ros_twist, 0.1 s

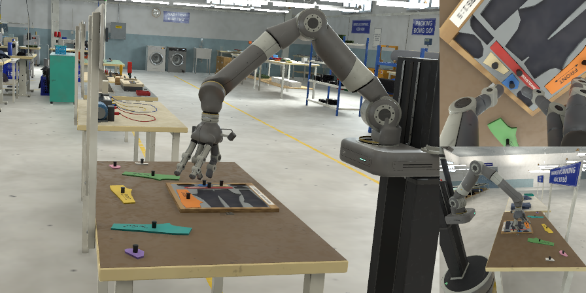R 640 -131 58, 6 4 -100, 77 64 7, 35, tips 0 -30 176, 30 117 164, 0 28 178, -30 117 164. Base. Camera 1218 1760 524, -31 -93 -19, -95 30 6

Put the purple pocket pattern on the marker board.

twist: {linear: {x: 0.001, y: -0.002, z: 0.111}, angular: {x: 0.00, y: 0.00, z: 0.00}}
gripper: {position: 0.036}
thumb: {thumb_x: 0.000, thumb_y: 0.000, thumb_z: 0.000}
index: {index_x: 0.000, index_y: 0.000, index_z: 0.000}
middle: {middle_x: 0.000, middle_y: 0.000, middle_z: 0.000}
ring: {ring_x: 0.000, ring_y: 0.013, ring_z: -0.011}
cmd_vel: {linear: {x: 0.000, y: 0.000}, angular: {z: 0.00}}
